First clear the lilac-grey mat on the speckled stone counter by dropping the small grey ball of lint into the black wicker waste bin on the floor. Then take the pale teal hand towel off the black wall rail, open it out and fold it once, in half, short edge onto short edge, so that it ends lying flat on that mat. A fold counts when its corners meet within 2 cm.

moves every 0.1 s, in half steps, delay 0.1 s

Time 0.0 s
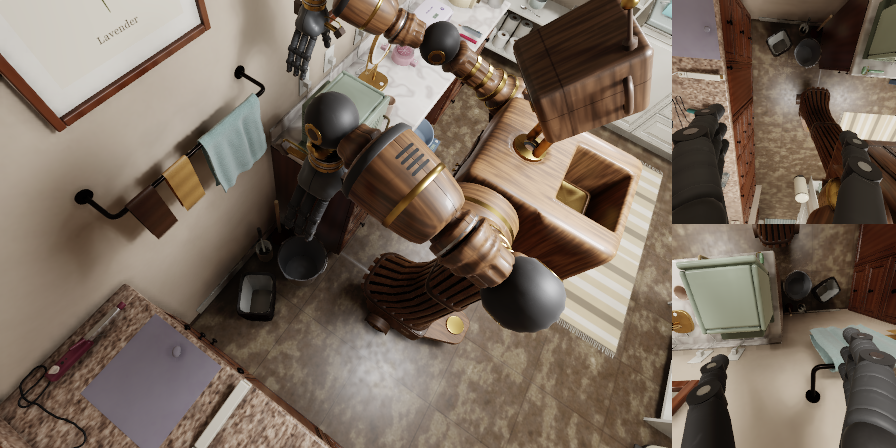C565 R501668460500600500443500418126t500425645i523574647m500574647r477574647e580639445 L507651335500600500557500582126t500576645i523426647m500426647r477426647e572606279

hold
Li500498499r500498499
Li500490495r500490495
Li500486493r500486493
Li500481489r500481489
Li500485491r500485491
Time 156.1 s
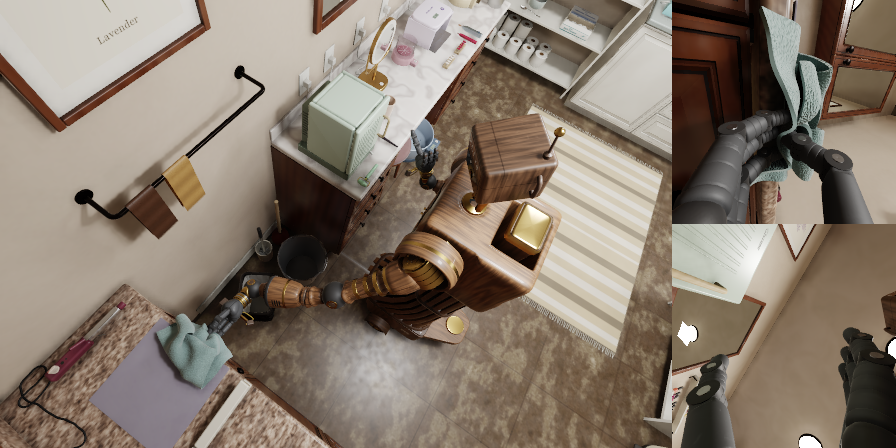C565 R613764468459410518528469409126t500425645i523574647m500574647r477574647e715817423 L421818293448463423521407531000t500504641i523497643m500486647r477498643e531810324

L506440504506500496500t500497499i500498501m500510497r500498501
L506432506508500496500t500499500i500498501m500509497r500498501
L506430506508502494500t500501501i500497501m500508498r500497501
L508430508508504494500t500502501m500507498r500497501
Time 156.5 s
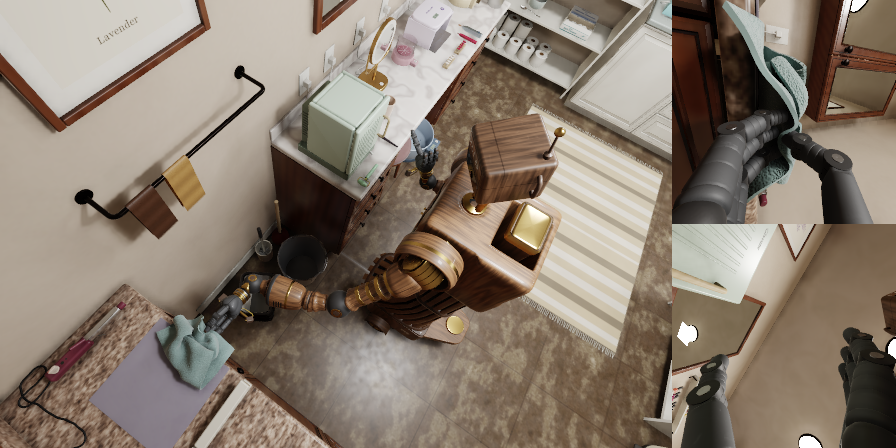C565 R613764468459410518528469409126t500425645i523574647m500574647r477574647e715817423 L422806294447468422519405526001t500505642i523495645m500486648r477495644e534812317

L510432508508504494500t500503501i500498501m500506498r500498501
L510430510506502494500t500503501r500499501
L510432512506502494500i500499501r500499501
L508432512506502494500t500502501m500503499
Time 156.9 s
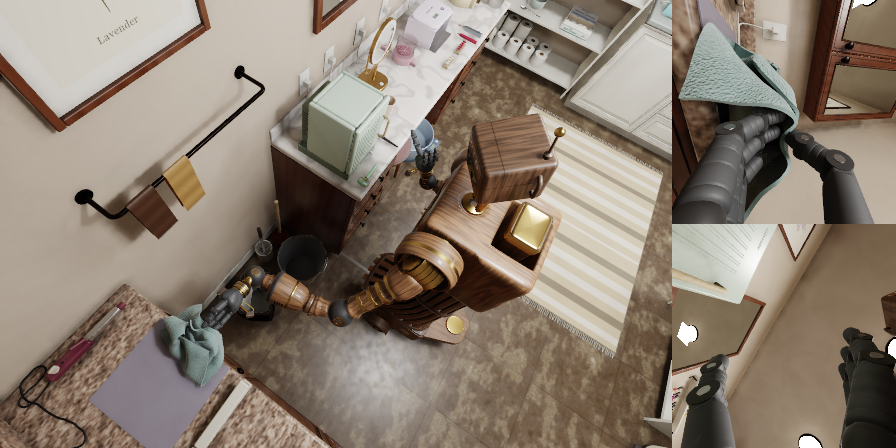C565 R613764468459410518528469409126t500425645i523574647m500574647r477574647e715817423 L424791296443475421515403520002t500508643i523492646m500488647r477492646e536811309

L510432512506502494500i500499500
L510430512506502496500
L510432512508502496500
L508432512506500496500
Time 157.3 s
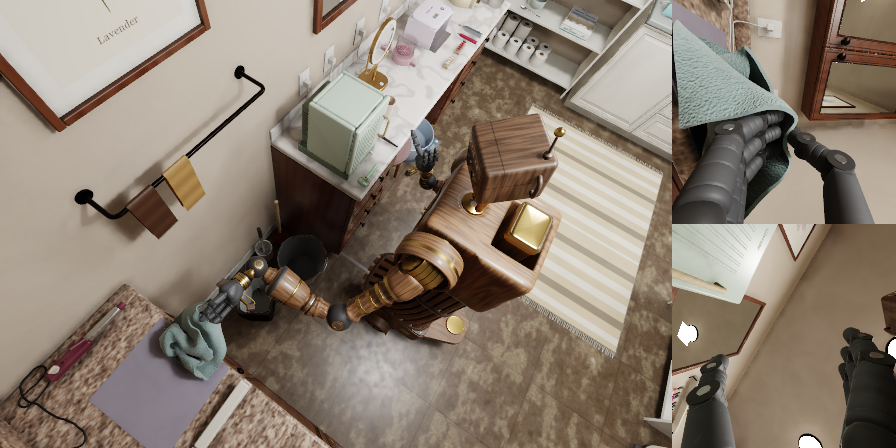C565 R613764468459410518528469409126t500425645i523574647m500574647r477574647e715817423 L426777298441482421511402515003t500510644i523491646m500489647r477491647e534807305

L508432512506500496500
L508432510506502496500
L508432508504502496500
L508432508504500496500
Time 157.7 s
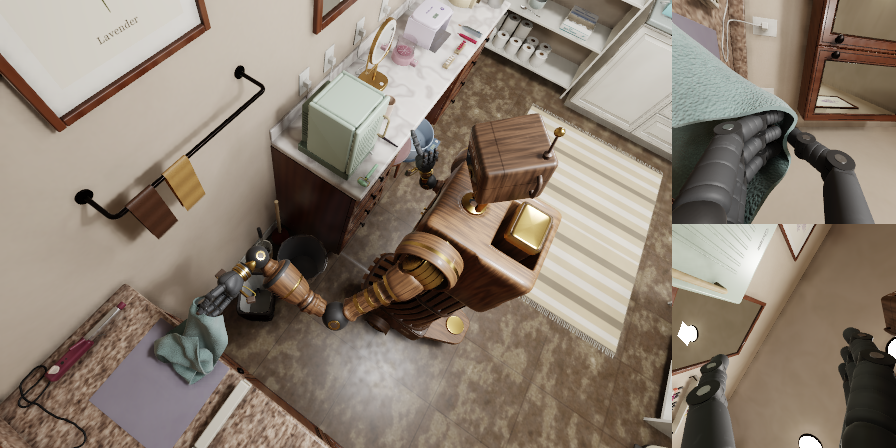C565 R613764468459410518528469409126t500425645i523574647m500574647r477574647e715817423 L427762301440488421508401510003t500510644i523491646m500489647r477491647e529803305

L506432508504500498500
L506432508504502498500
L506430506504500498500
L504430504504500498500
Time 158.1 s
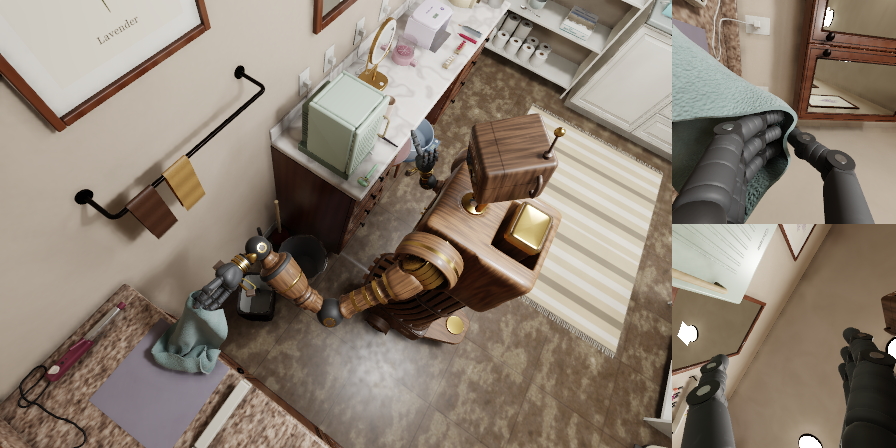C565 R613764468459410518528469409126t500425645i523574647m500574647r477574647e715817423 L428748303439492421505400507003t500510644i523490646m500489647r477491647e524798307

L504432506
L504432506502502498500
L504432506502502496500
L506432506504500498500
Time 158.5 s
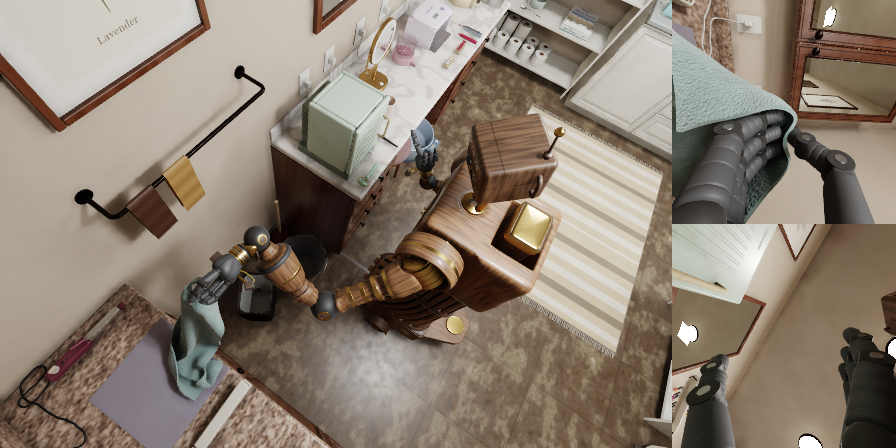C565 R613764468459410518528469409126t500425645i523574647m500574647r477574647e715817423 L429733304438495421504400504003t500510644i523490646m500489647r477491647e519792312

L506432506504500498500
L504430504
L504432504502502500500
L504440504502502500500t500501501
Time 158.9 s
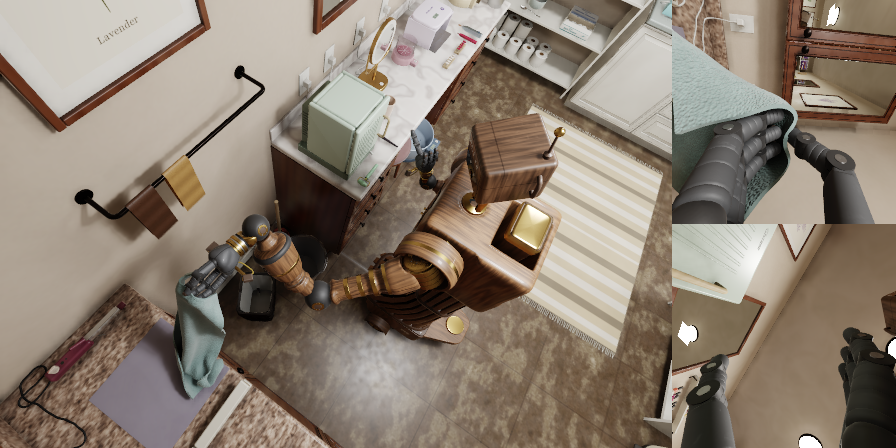C565 R613764468459410518528469409126t500425645i523574647m500574647r477574647e715817423 L430718305438498421501400502003t500510644i523490646m500489647r477491647e513784320

L504450504502500498500
L504468504
L502486502
hold
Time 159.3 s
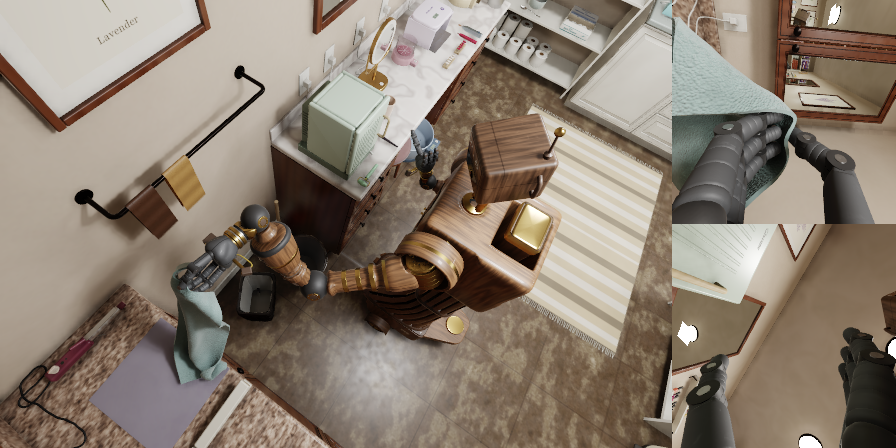C565 R613764468459410518528469409126t500425645i523574647m500574647r477574647e715817423 L431708306438500422500400500004t500511645i523490646m500489647r477491647e509778326

hold
hold
hold
hold
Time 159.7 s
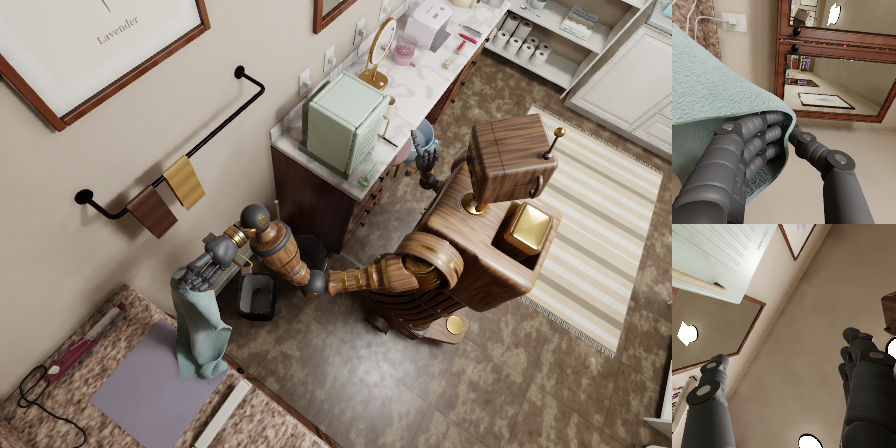C565 R613764468459410518528469409126t500425645i523574647m500574647r477574647e715817423 L431707306438500422501400500004t500512645i523490646m500489647r477491647e509778326

hold
hold
hold
hold
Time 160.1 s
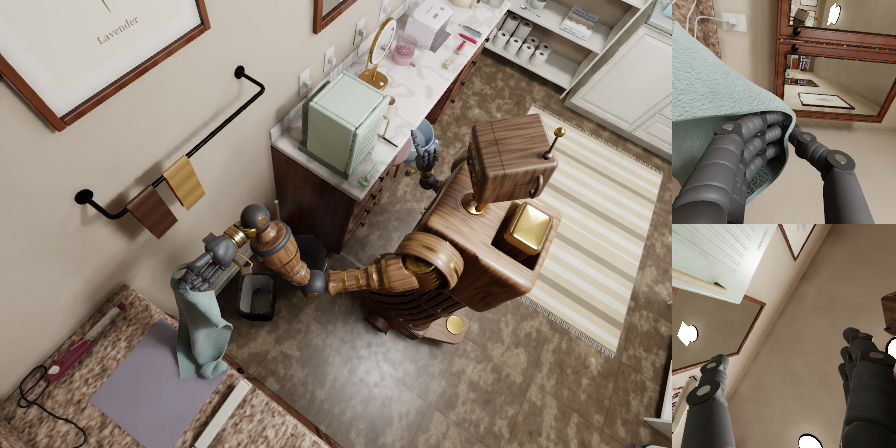C565 R613764468459410518528469409126t500425645i523574647m500574647r477574647e715817423 L431707306438499422501400500004t500512645i523490646m500489647r477491647e509778326

hold
hold
hold
hold
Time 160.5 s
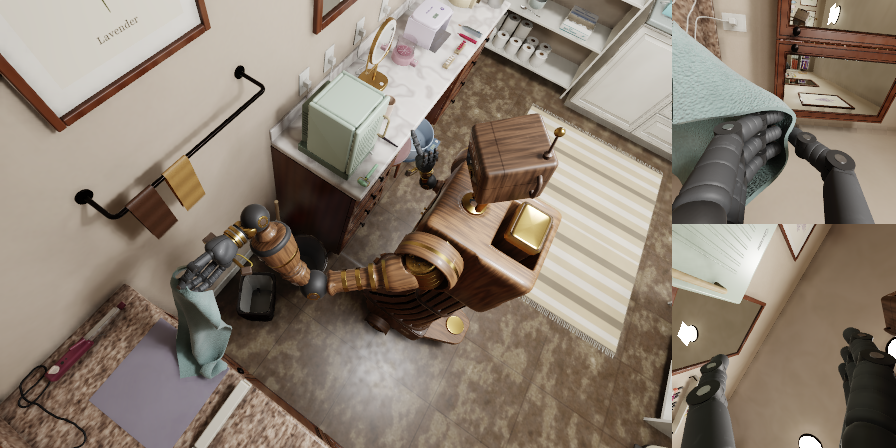C565 R613764468459410518528469409126t500425645i523574647m500574647r477574647e715817423 L431707306438499422501400500004t500512645i523490646m500489647r477491647e509778326

hold
hold
hold
hold
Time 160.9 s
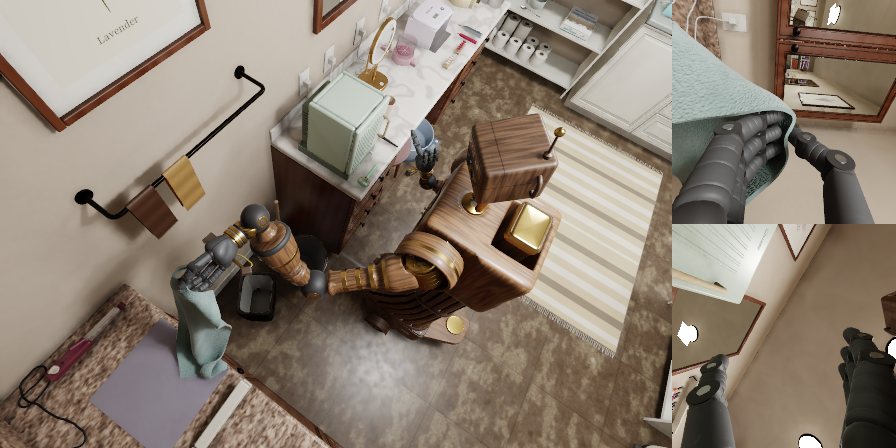C565 R613764468459410518528469409126t500425645i523574647m500574647r477574647e715817423 L431707306438499422501400500004t500512645i523490646m500489647r477491647e509778326

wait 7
L508488510
L516474522
L523464530
L525460534
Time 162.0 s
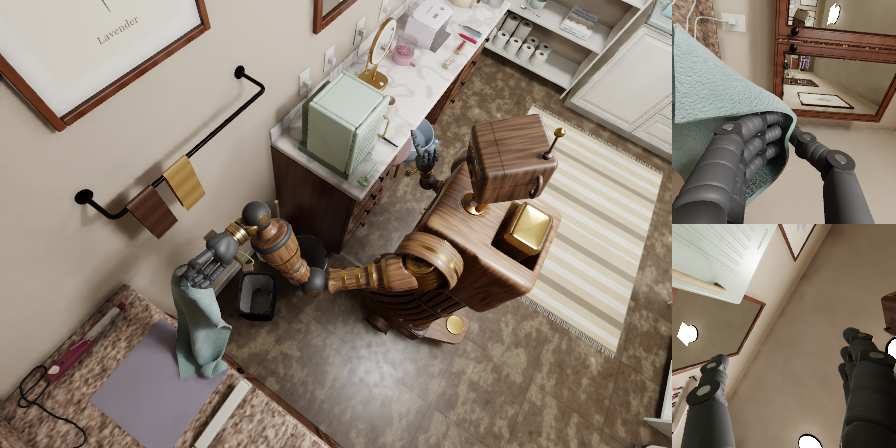C565 R613764468459410518528469409126t500425645i523574647m500574647r477574647e715817423 L432705308438500422500400500004t500512645i523490646m500489647r477491647e509777329

L525458536
L525460534
L523464530
L518470526500500500500
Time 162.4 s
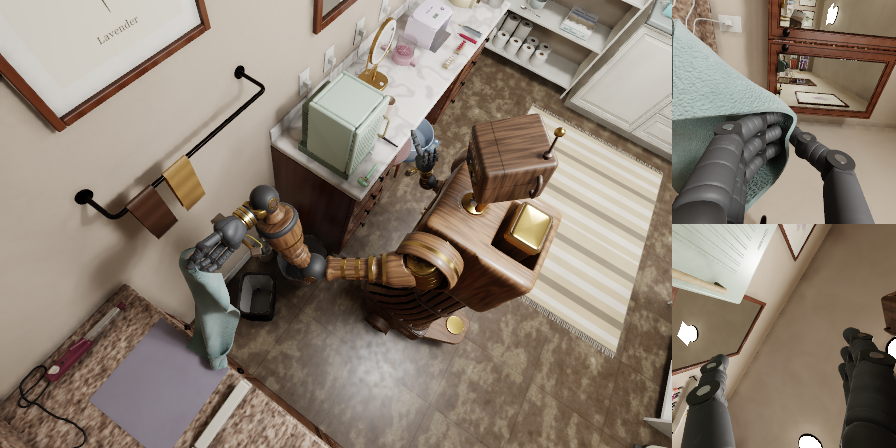C565 R613764468459410518528469409126t500425645i523574647m500574647r477574647e715817423 L438696316438500422500400500004t500512645i523490646m500489647r477491647e508772340

L510482514
hold
hold
hold
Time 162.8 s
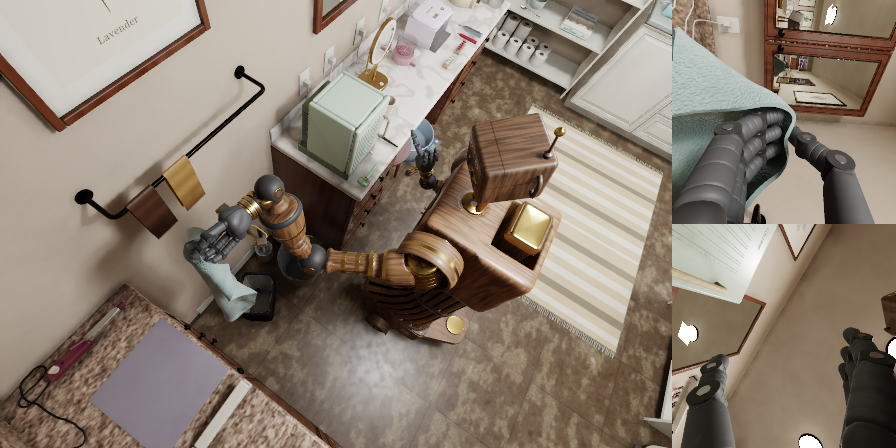C565 R613764468459410518528469409126t500425645i523574647m500574647r477574647e715817423 L440692319438500422500400500004t500512645i523490646m500489647r477491647e508770345

hold
hold
hold
hold
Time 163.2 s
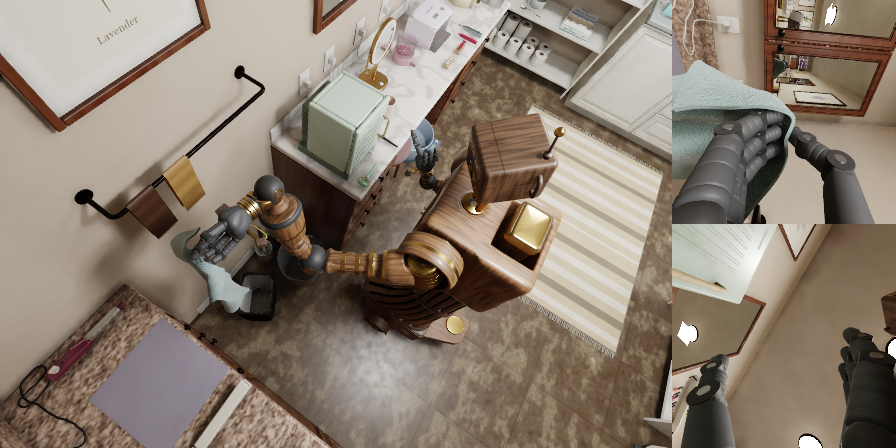C565 R613764468459410518528469409126t500425645i523574647m500574647r477574647e715817423 L440692319438500422500400500004t500512645i523490646m500489647r477491647e508770345

hold
hold
hold
hold
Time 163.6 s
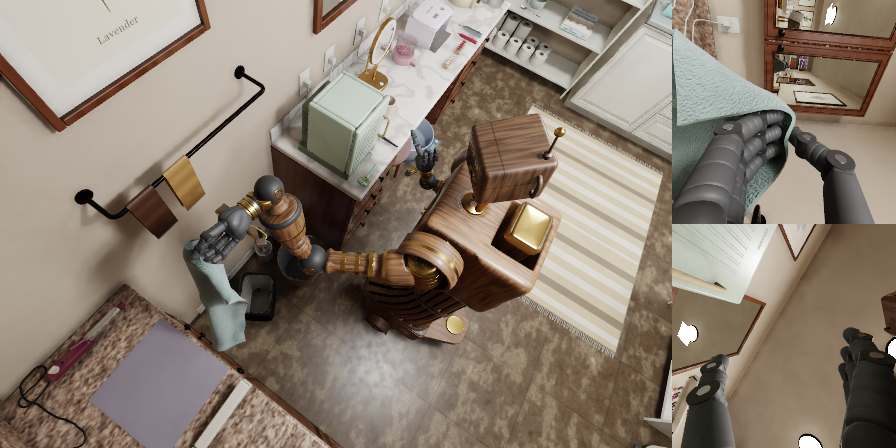C565 R613764468459410518528469409126t500425645i523574647m500574647r477574647e715817423 L440693319438500422500400500004t500512645i523490646m500489647r477491647e508770345

hold
hold
hold
hold
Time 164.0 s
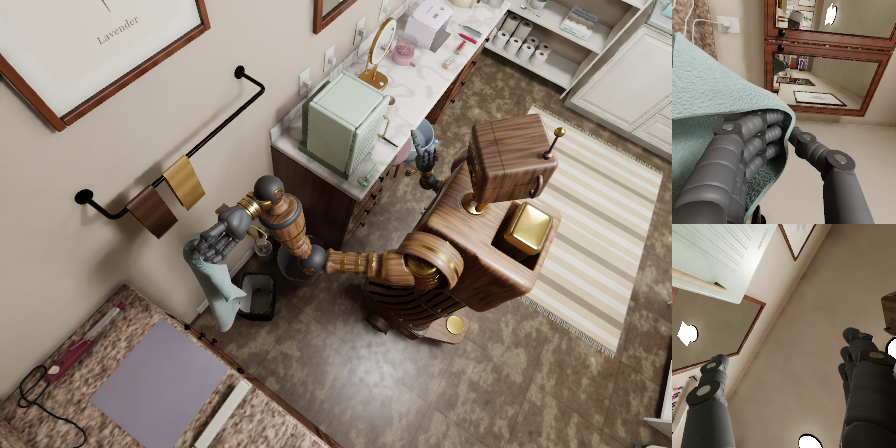C565 R613764468459410518528469409126t500425645i523574647m500574647r477574647e715817423 L440693319438500422500400500004t500512645i523490646m500489647r477491647e508770345

hold
hold
hold
hold
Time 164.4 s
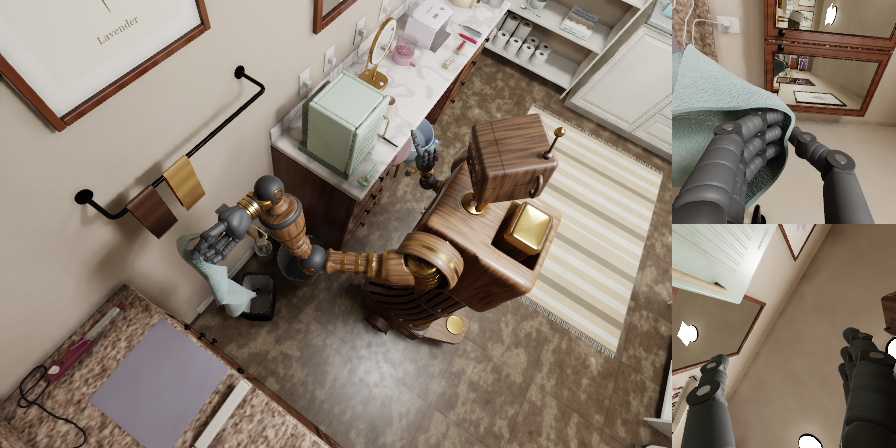C565 R613764468459410518528469409126t500425645i523574647m500574647r477574647e715817423 L440693319438500422500400500004t500512645i523491646m500489647r477491647e508770345

hold
hold
hold
hold
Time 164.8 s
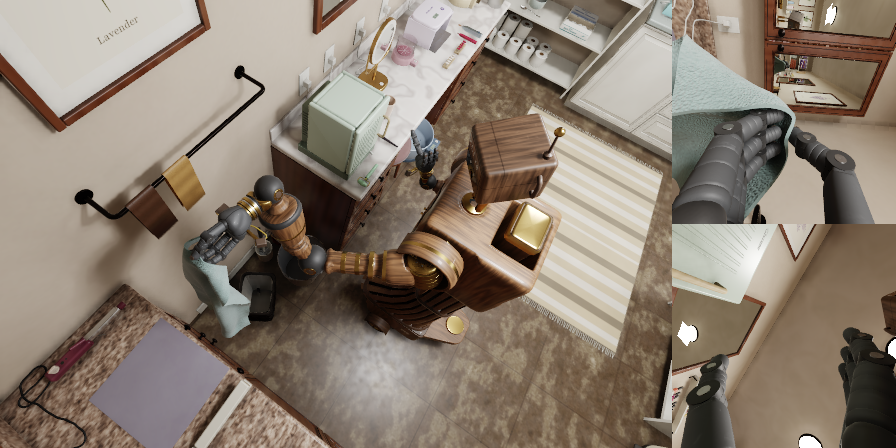C565 R613764468459410518528469409126t500425645i523574647m500574647r477574647e715817423 L440693319438500422500400500004t500512645i523490646m500489647r477491647e508770345

hold
hold
hold
hold
